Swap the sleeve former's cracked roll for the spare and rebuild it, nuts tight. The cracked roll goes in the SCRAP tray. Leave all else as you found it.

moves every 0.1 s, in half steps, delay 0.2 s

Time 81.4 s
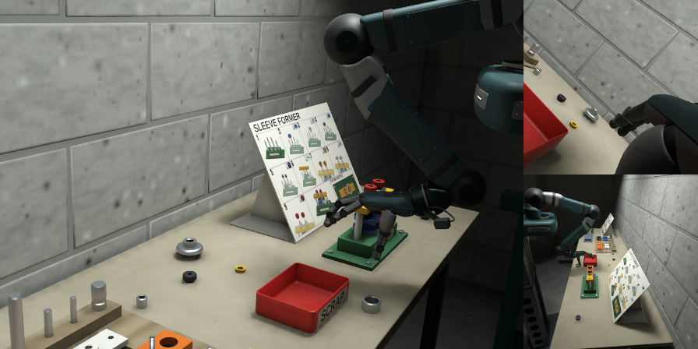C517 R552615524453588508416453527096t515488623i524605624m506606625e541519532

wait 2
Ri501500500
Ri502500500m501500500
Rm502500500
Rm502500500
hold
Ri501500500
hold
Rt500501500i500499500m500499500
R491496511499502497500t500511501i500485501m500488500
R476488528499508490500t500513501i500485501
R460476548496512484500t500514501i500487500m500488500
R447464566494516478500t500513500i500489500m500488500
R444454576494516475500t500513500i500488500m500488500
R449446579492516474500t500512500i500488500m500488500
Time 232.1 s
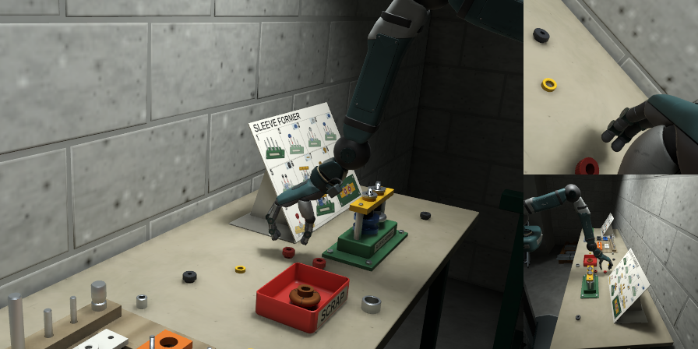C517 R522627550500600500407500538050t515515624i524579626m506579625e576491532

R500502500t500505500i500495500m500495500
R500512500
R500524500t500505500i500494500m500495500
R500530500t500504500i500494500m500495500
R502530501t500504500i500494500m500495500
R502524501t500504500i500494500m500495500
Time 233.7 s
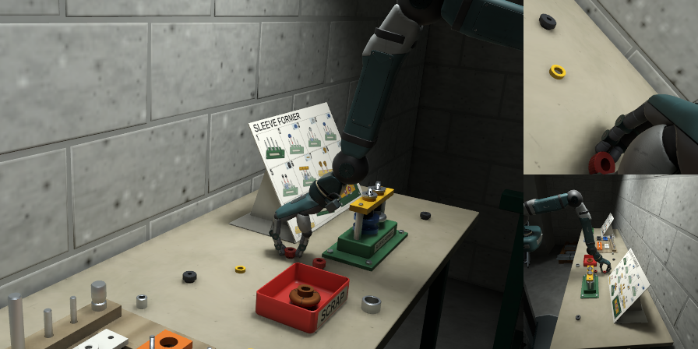C517 R522635551500600500407500538020t515526624i524560626m506562625e573498533

hold
R500498500t502517496i498490497m499493498
R500488500m499493497
R500474500
R500456500
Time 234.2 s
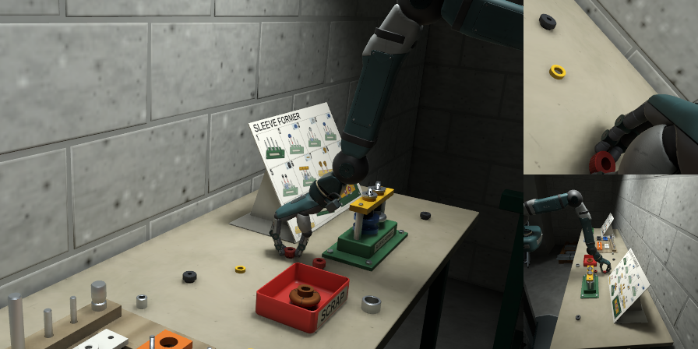C517 R522635551500600500407500538020t515527624i524560626m506562626e573498533

R502438501
R510416503498502499500
R518402506t503518495i498489496
R530400508498504499500
R543404514500506500500t503521494i498488496m500492496
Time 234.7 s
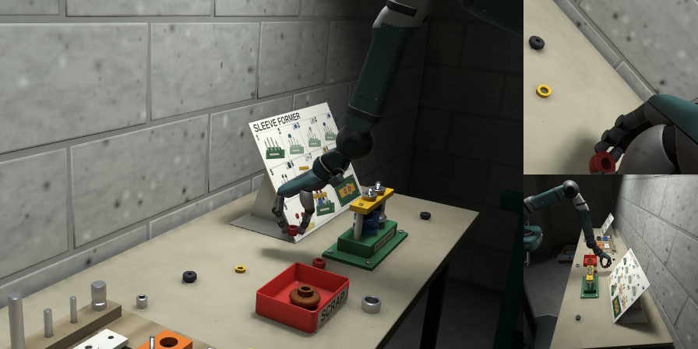C517 R523619551500600500408500539020t515527625i524560626m506562625e578486532

R558414520500510500500t503523493i497487496m500491496
R571426526498512499500t503524492i497487495m500490496
R585444529499514497500
R595458533499516497500
R600474536500520500500
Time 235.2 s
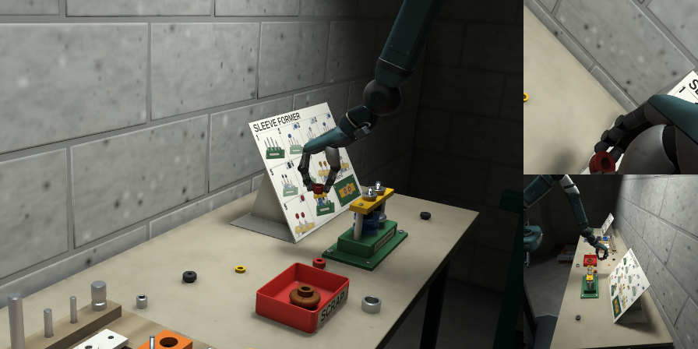C517 R537597556500600500411500546019t515527624i525560626m506562625e594464530

R600484536500520500500
R588496531501518498500
R570504527499516497500
R548514521499512497500
R527518514500506500500t503520494i497488496m500491496
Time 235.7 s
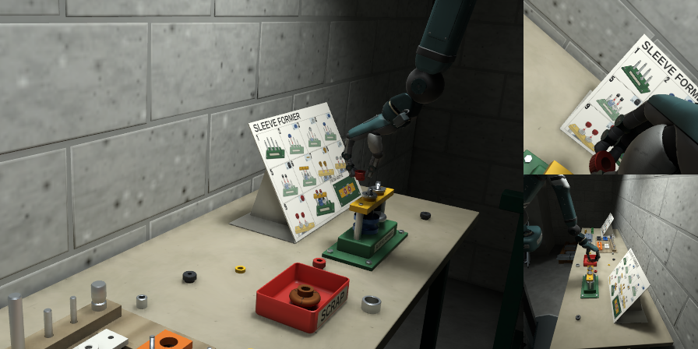C517 R562592564500600500421500561019t515527624i525560626m506562625e608455534

R513512505t503517495i497490496m500493497
hold
R503500502500500500500
Ri498489497
hold
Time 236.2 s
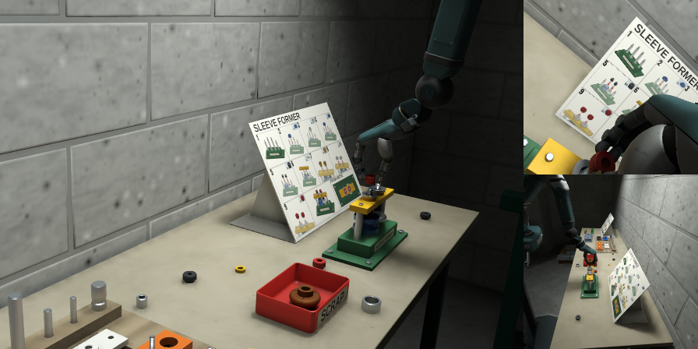C517 R566594566500600500423500564020t516527624i524561626m507562625e608456536

hold
R500506500
R499512502
R499516502
R499518502
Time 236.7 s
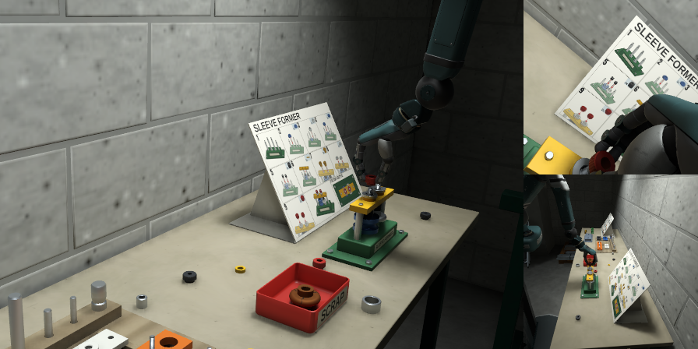C517 R566596566500600500423500564020t516527624i524561626m507562625e607457537

R500514500
R500510500500500500500
hold
hold
Rt502520494i498489496m499493497
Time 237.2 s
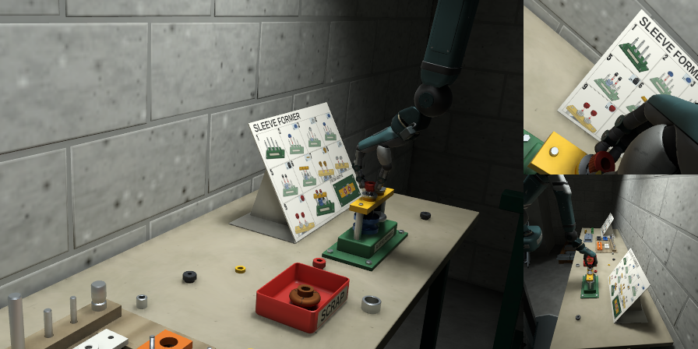C517 R566599566500600500423500564020t516527624i524560626m507562625e605460539

hold
R499502502t501513497i498492498m500495499
Rt500504499i499498499m500499499
Rt500499500i500501500m501501500
Rt500497500i500503500m500504500
R499504502498500499500t500496500i500505500m500505500
R498506503493500491500t500485499i499521499m500517500
R494506506488500486500i499519499
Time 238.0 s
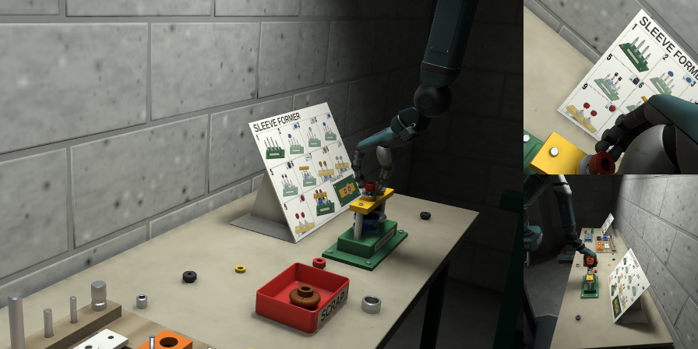C517 R566599566501600499423501564027t515523625i524563626m506565625e605460539

R491504507485500482500t500493500i500512499
R487504506487498483500t500500501
R467504501492494490500t500502500
R447502499496492495500
R449500516t500501500
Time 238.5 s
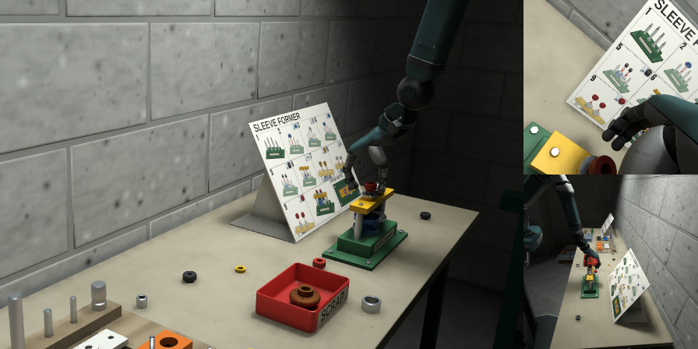C517 R562601567513599489423517561054t515512625i524581625m506580625e603461539

R463498539500502500500t500504500
R494500553502510501500t498506500
R524500549502512501500t495506500
R548502521500510500500t491503500
R552500491500506500500t494499500
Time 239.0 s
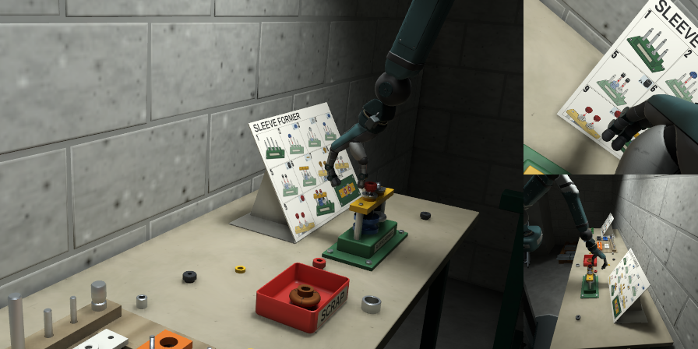C517 R557601575514598488425518564049t518516624i524581625m506580625e602464542

R532500461502498501500t498496500
R506502447500490500500t501494500
R475502455500488500500t505494500
R453500477500488500500t509497500
R450500510500494500500t508502500
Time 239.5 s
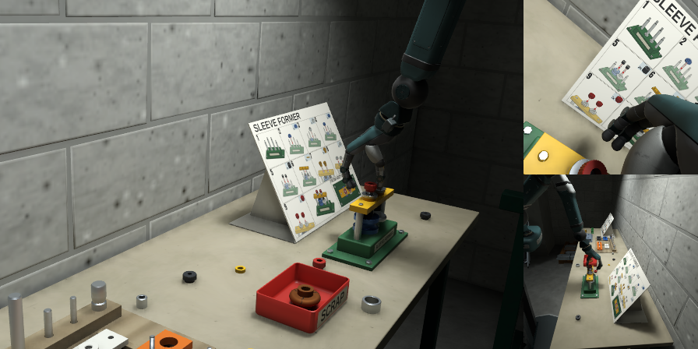C517 R562601568514598489423518561056t509510624i524581625m506580625e603462539

R463500539500502500500t505506500
R493500551499510502500t501508500
R524500547500514500500t496508500
R547502523502510501500
R553502492502506501500t491500501
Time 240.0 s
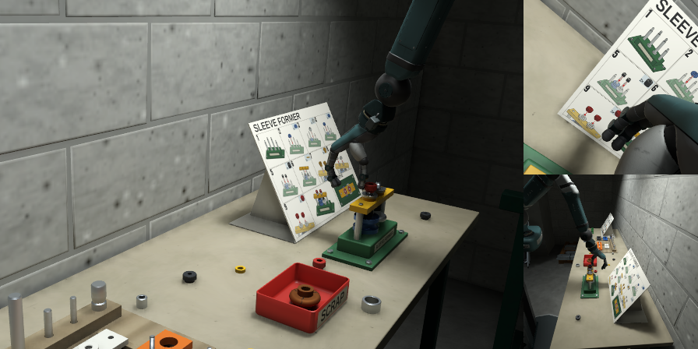C517 R557601575514598488425518564050t523516624i524581625m506580625e602464542

R534502462500498500500t493496501
R508502444500490500500t497492501
R475502452500486500500t502492501
R453502474500488500500t509495501
R450500510t510501501
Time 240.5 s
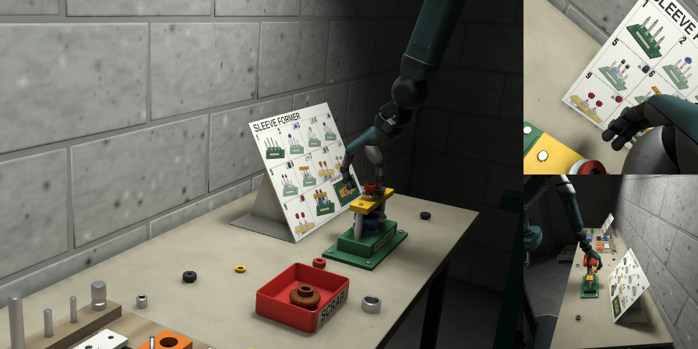C517 R562601568514598489423518561055t507510624i524581625m506580625e603462539

R462500540500502500500t507506500
R494500553500510500500t502508500
R525500548500512500500t497508499
R547500523502510501500t493505500
R551502493502506501500t491500500
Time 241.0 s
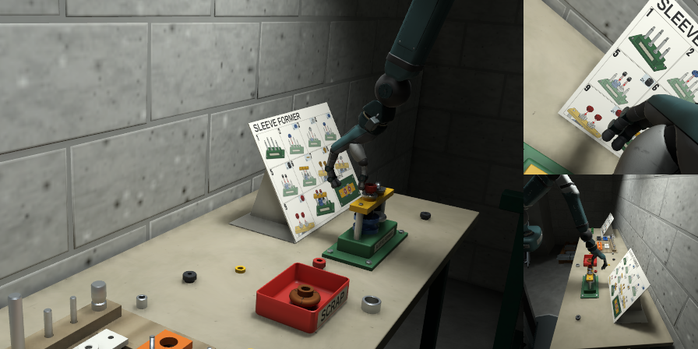C517 R557601575514598488425518564049t524516624i524581625m506580625e602464542

R534502462500498500500t492495500
R515504444500492500500t495491500
R506502455500492500500t501490501
R505498475t507493501
Rt505497501
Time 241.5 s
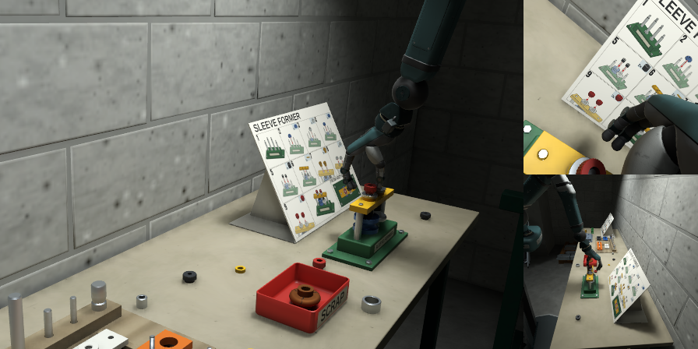C517 R564602569514598489424518563051t508515623i524581625m506580625e604462541

R503500499t503500500
Rt502502500
hold
hold
hold
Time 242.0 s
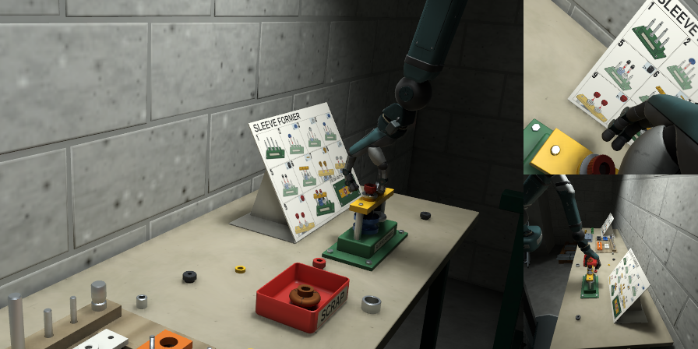C517 R564601567514598489424518563053t515512624i524581625m506580625e604461540

R472500497500494500500
R446502496502490501500
R447502515
R462500540500502500500t500504500
R494500553499510502500t498505500
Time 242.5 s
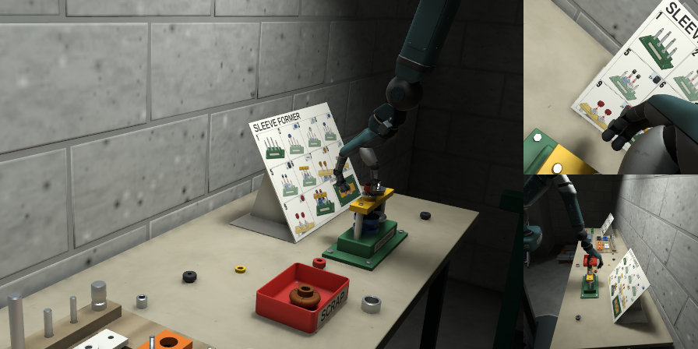C517 R558602567514598490421517559056t516510624i524581625m506580625e602462539

R525500548499514502500t494505500
R548500521500512500500t491502500
R553500492t493499500
R534500462500498500500t496496500
R508502447500490500500t499494500
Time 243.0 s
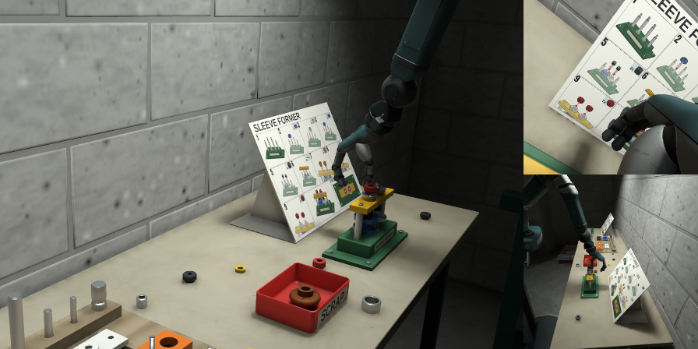C517 R562602575513598488427518566046t513519624i524581625m506580625e604463543

R477502456500488500500t503494500
R455500478500488500500t508496500
R450500510500494500500t509501501
R461498538500502500500t507507501
R495500555500510500500t502510500
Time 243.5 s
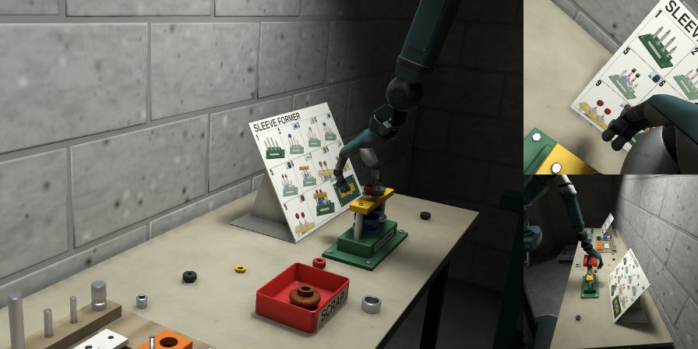C517 R557602568514598490422518559062t516504624i524581625m506580625e601463539

R530500555502514501500t496511500
R557500529502514501500t493508500
R562500493500508500500t490501500
R531500460500498500500t494498500
R496500444500488500500t496496500
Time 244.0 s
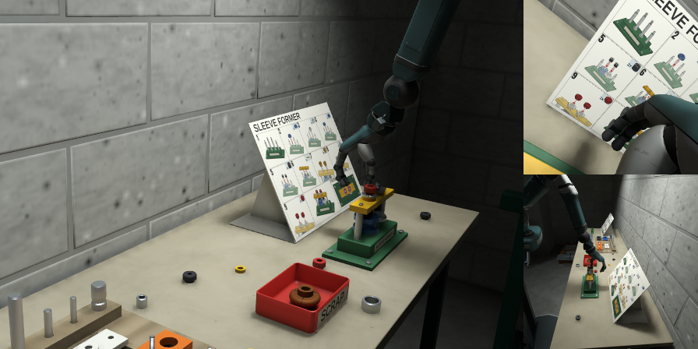C517 R562602577513598488428517567047t519518624i524581625m506580625e603464543

R490500457
R503500476500496500500t505498500
R506500490t504499500
Rt502499500
R500500500t501500500
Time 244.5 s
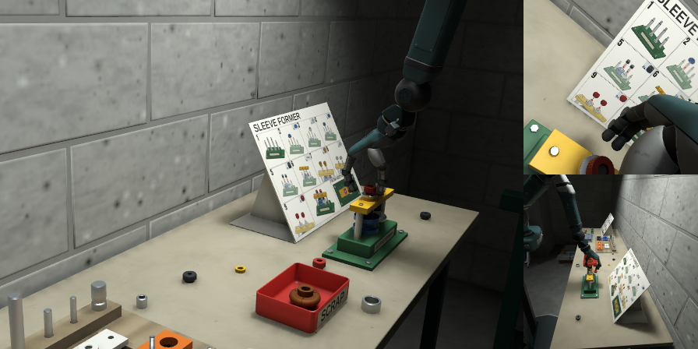C517 R564602567513599489424517563052t514514624i524581625m506580625e603462540

hold
R500500500502498501500t500505500i500495500m500495500
R502498497508490502500
R504496493515480502500t500505500i500495500m500495500
R506494490520476505500t500504500i500495500m500495500
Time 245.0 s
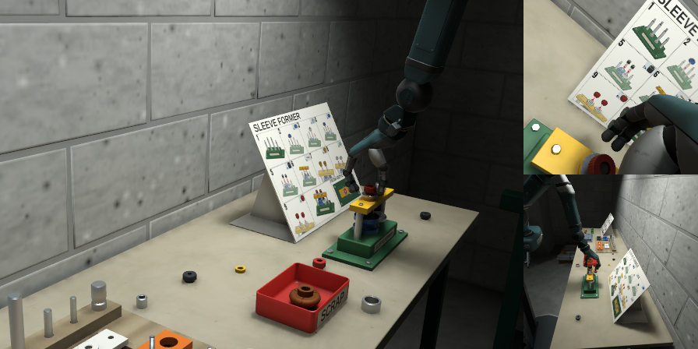C517 R565602567513599492422515561046t515516624i524577625m506577625e603461540

R506496490522476506500t500504500i500495500m500495500
R508496491523476504500i500495500m500495500
R507496492521478503500t500503500i500495500m500495500
R503498495512486503500t500504500i500495500m500495500
Ri500495500m500495500
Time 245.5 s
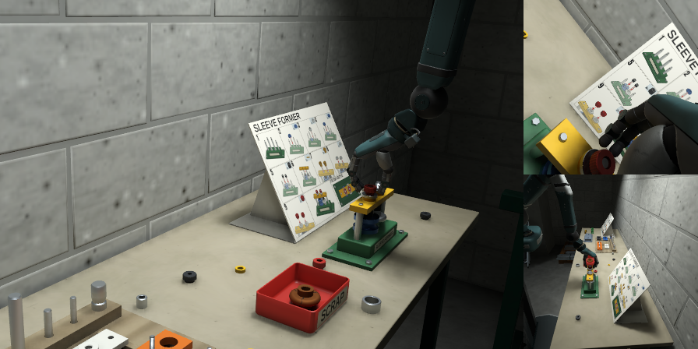C517 R566600565508599513410501545033t516521624i524570625m506569625e603461538

Rt500504500i500495500m500495500
R500500500500500500500t499504500i500495500m500500501
Rt499504500i499500500m500501500
Rt500504500
Rt500501500i499498499m500498499
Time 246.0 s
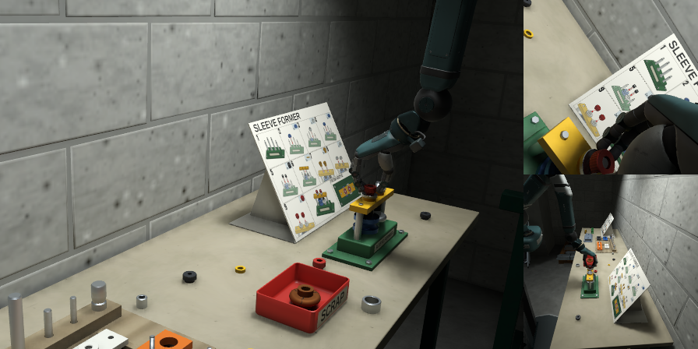C517 R566600565507599515410500543024t515527624i524564626m506566626e603461538

Rt501505499i499493499m500495499
Rt501510497i499491498m500492498
R500500500500502500500t501513496i499491497m500492497
R502500501494510503500t501513496
R503500502489520507500t501514496i499491497m499492497
R502498504486524508500t502515496i499491498
R502498504485526510500t503517495i498490498m499491497
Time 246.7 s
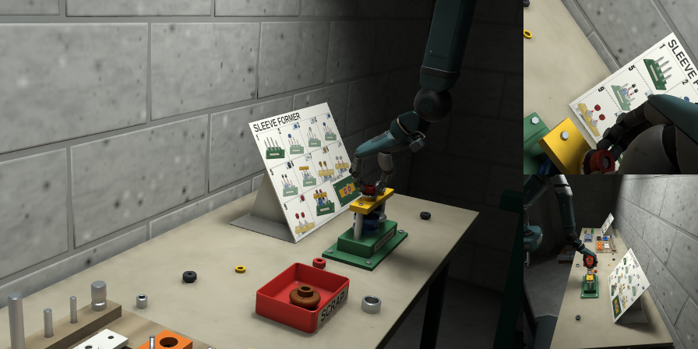C517 R566601565507599512412500547020t514528624i524563625m507564625e603461539

R502500504485526510500t504519494i498490497m500490496
R505500503487526511500
R505500503487526511500t506519495
R505500503487526513500
R507500504487526513500t508519494
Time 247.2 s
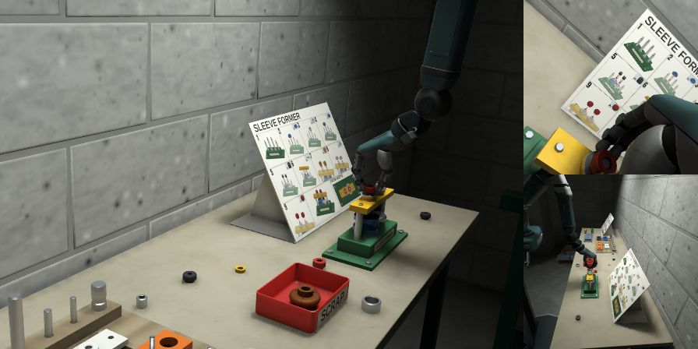C517 R566601565499600499424500565020t511529624i525562625m507565625e604461540

R507500504488524512500
R507500504493516508500
hold
Rt508518495m498488496
hold
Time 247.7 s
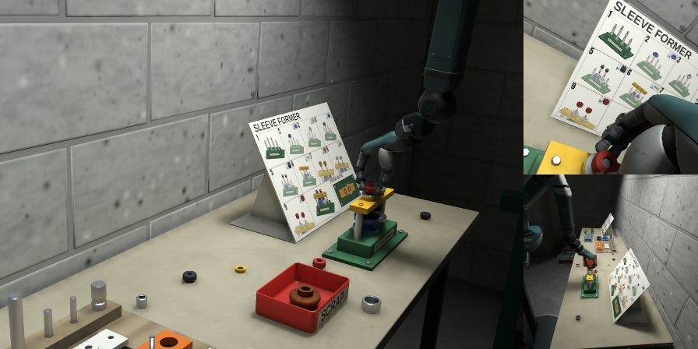C517 R566601565489599491437500578019t513529624i525562625m507565625e604462541

Rt506514496i498493498m499491497
R503500502t502505499i499497499m501498499
R503502502t500499500i500501500m501502500
Rt500497500i500503500m501504500
R502498501t500495500i500505500m500505500
R500482500t501485500i499517499m500514500
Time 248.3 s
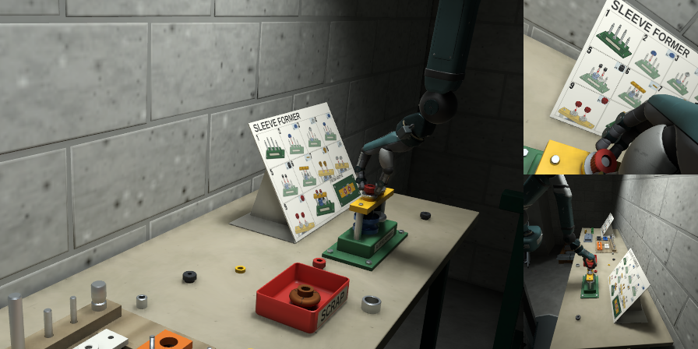C517 R566601566489599491438500578024t513527624i525564626m507567625e604462541

R498464499t502488500i499516499m500511500
R494454494500498500500i499510500
R488452488501494498500t501498500i499502500
R473466475502484497500
R458482461503476495500i500499500
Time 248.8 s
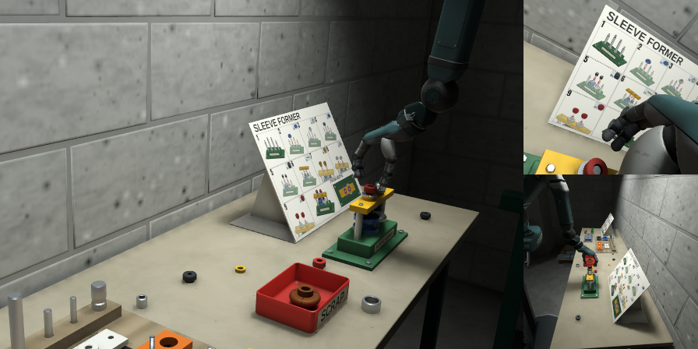C517 R566593565489599491437500578051t515515624i524581625m507579625e608457537

R442498449506470494500
R432510441508464495500
R431526436508462495500
R432540434508464495500
R436558439506468494500
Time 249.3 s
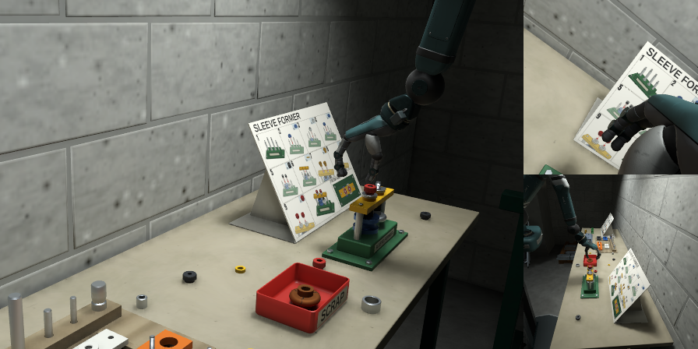C517 R552592552496600495417500556050t515514624i524580625m507580625e603456528

R442576445505472496500
R455590455505478499500
R468598467504484500500
R480594479502490501500
R489584487
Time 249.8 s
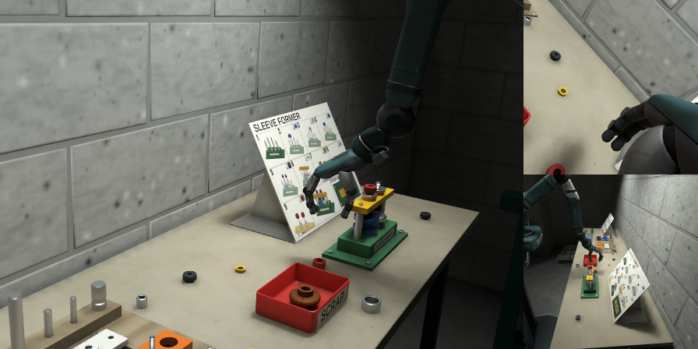C517 R539612540501600500407501536050t515514624i524580625m507580625e584473527

R495562492500498500500
R499542497
R500520500
hold
R500500500
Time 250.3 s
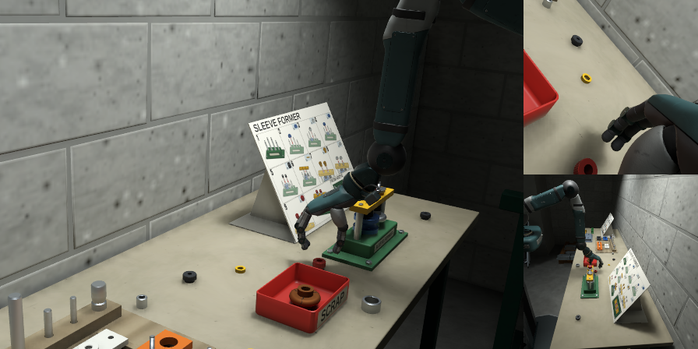C517 R538627538501600500406501533050t515514624i524580625m507580625e577486528

hold
R500502500t500505500i500495500m500495500
R500512500501500503500
R501524498t500505500i500495500m500495500
R501532498t500504500i500495500m500495500
R498530499t500503500i500495500m500495500
R500524500t500503500i500495500m500495500
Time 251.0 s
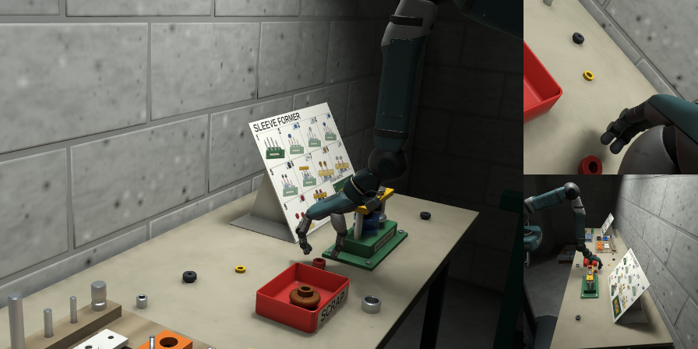C517 R538631538500600500406500534040t515519624i524574625m507574625e574491529

R500516500t500503500i500495500m500495500
R500508500t500503500i500495500m500495500
Rt500504500i500495500m500495500
Ri500495500m500495500
Rt500504500i500495500m500495500
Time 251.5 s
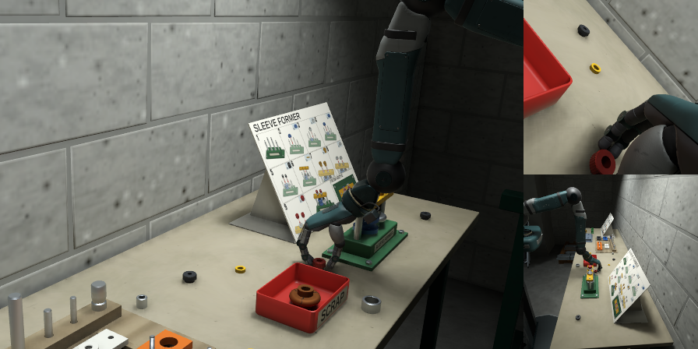C517 R538635538500600500406499534028t515524624i524566625m507566625e573495529

Rt500499500i500495500m500499500
Rt500501500i500499500m500498499
Rt501510498i499497499m499495498
Rt502519495i498494497m499492496
Rt501517496m499493497
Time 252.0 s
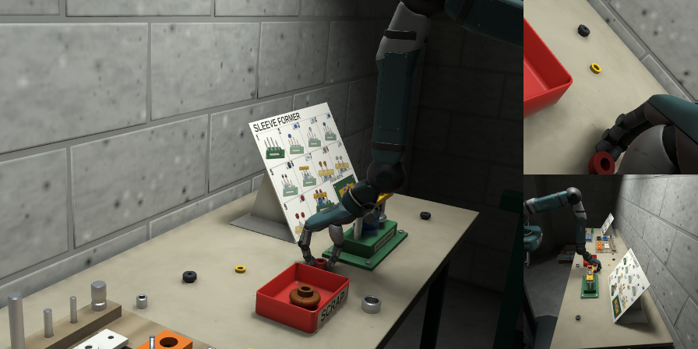C517 R538635538499600500406499534023t515524624i524561626m507563626e573495529

Ri499492498m500492497
R500498500
R500488500
R500476500
R502460501
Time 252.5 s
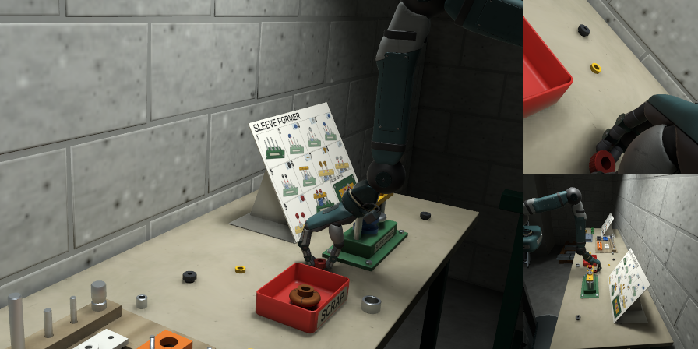C517 R538635538500600500406500534020t515527624i524561626m506562625e573494529

R502444501
R504424505500502500500
R510408511500504500500
R518404520500506500500t501517495i498492497m499491497
R527408530500508500500t502519495i498491497
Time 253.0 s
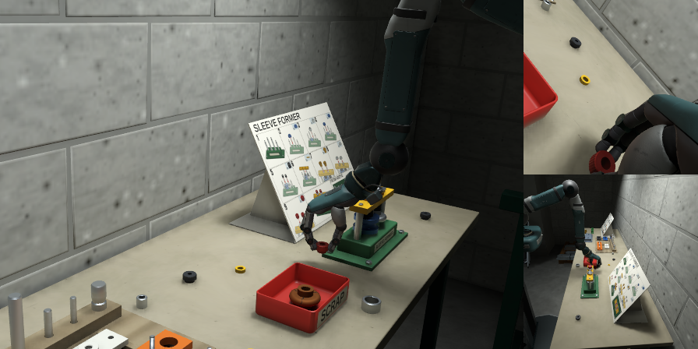C517 R538621539499600500406499534020t515527624i524561626m507562625e581478528

R537416540499512497500t502521494i498490497m499489496
R547426551499516497500t502522493i498490496m500489495
R555440560500520500500i498489496
R561454569500524500500
R566468574500524500500
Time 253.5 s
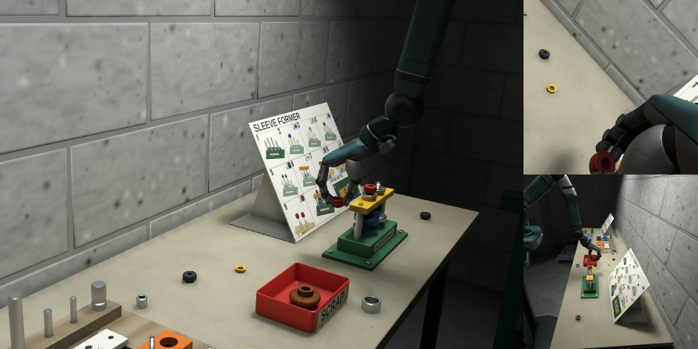C517 R546600547500600500410500543019t515527624i524561625m506562626e595463528

R568478577501526498500
R570486578501526498500
R571494577501526498500
R561502569500524500500
R549508555500518500500
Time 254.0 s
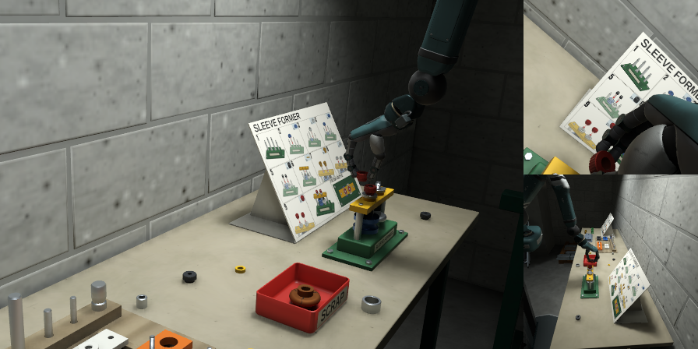C517 R564592567499600500423500563019t515527624i524561625m506562625e610455535

R531514537501512498500
R519516523501506498500
R510512511
hold
hold
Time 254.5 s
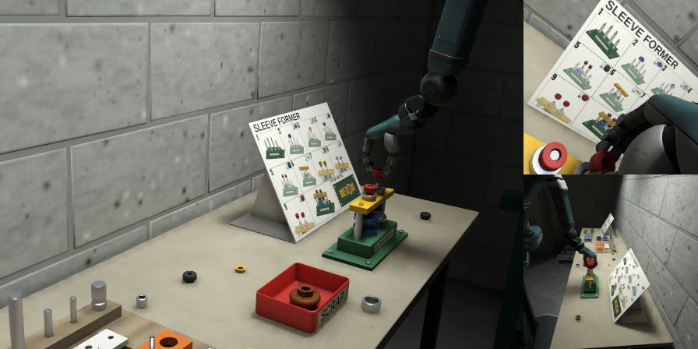C517 R572594576500600500431500572019t515527624i524561625m506562625e612457541

hold
R501506503500502500500
R501512503
R499516502
R500516500
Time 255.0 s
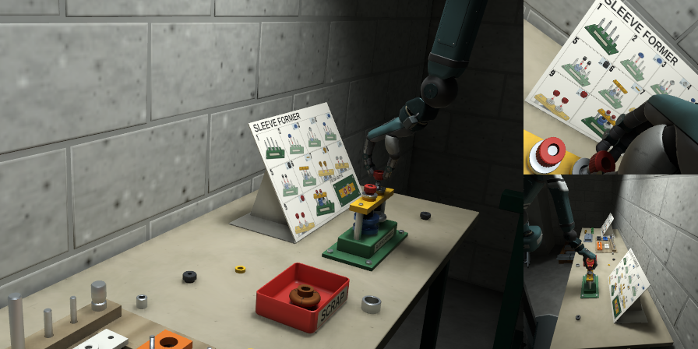C517 R573596577500600500431500573019t515527624i524561625m506562625e611458542

R500512500
R500512500
hold
hold
hold
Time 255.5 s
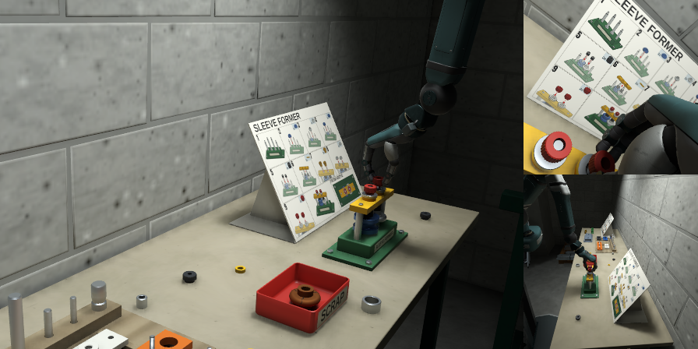C517 R573599577500600500431500573019t515527624i524561625m506561625e609460544

R499502502t501517495i499492497m500493497
Rt500506499i500497499m500498499
Rt500499500i500501500m500501500
R499502502498500499500t500497500i499504500m500503500
R498504503492500493500t500496500i500505500m500505500
R496506507487500487500t500485500i500519500m500519500
R492506509483500485500t500487500i500516500m500516500
R488506509483500485500t500493500
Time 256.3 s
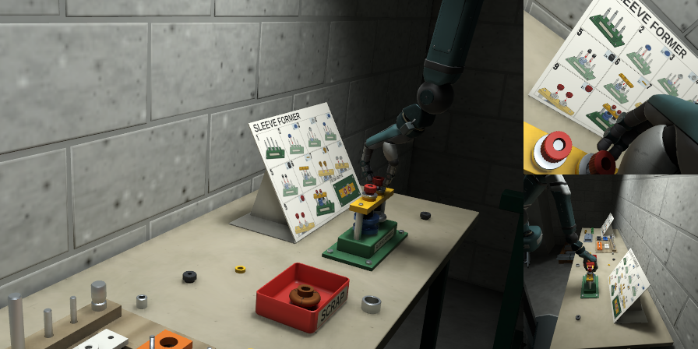C517 R572600577503600497431505573029t515522624i524566625m507566625e609460544

R466504506490494489500
R446502505496490495500t500501500
R450500522
R467498543502502501500t500505499
R502500552501510503500t498507499
